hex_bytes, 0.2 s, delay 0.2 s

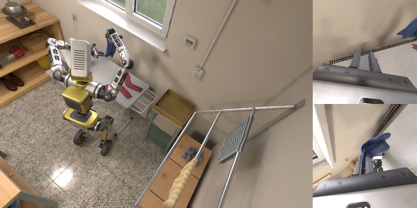R -252 946 1359, -17 74 65, 22 67 -71, 6. L -358 1237 1483, 76 45 47, 48 10 -87, 24. Base. Camera 2195, 14 80 58, 98 -18 0

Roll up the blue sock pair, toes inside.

800800800800800800FFF800800800800800800C8C800800800
